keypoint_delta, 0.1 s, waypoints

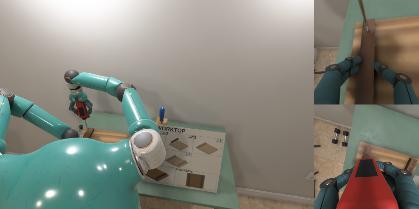R -398 689 831, 1 100 4, 98 -1 18, 35, tips 0 -26 145, 12 26 146, -12 27 146. L -408 846 742, -12 83 55, 97 22 -12, 28, tips 0 23 145, 12 -20 147, -12 -24 146. Base. Camera 886, 2 60 80, 100 -3 0

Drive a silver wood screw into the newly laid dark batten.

R500507501515499503486499497t500534485i500471490m500473491 L501505500484499498513505494t500488497i500515495m500512497 B500500500
